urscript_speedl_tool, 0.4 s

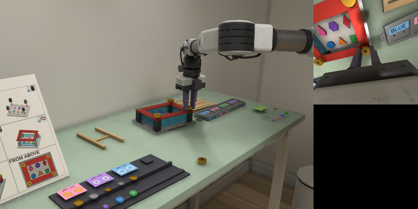R 138 427 1265, 0 100 1, 81 0 58, 25. Base. Camera 499, 1 32 95, 100 -3 0

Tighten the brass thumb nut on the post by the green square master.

speedl(in_tool([-0.001, 0.000, 0.000, 0.02, 0.01, -2.18]), a=5)
rq_move(163)
set_base([0.000, 0.000, 0.000])
